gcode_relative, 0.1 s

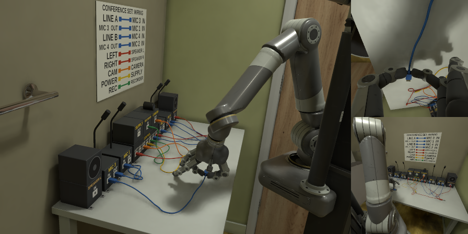R 251 350 44, 33 -17 -93, 75 65 14, 8, tips 0 -18 158, 30 106 171, 0 14 160, -30 94 176. Camera -430 1059 574, 74 -60 -30, -61 -79 7

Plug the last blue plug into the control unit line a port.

G91 G1 X0.0 Y0.0 Z0.0 A0.0 B0.0 C0.0 S0.0
M100 (ring) 0.0 0.5 -1.0
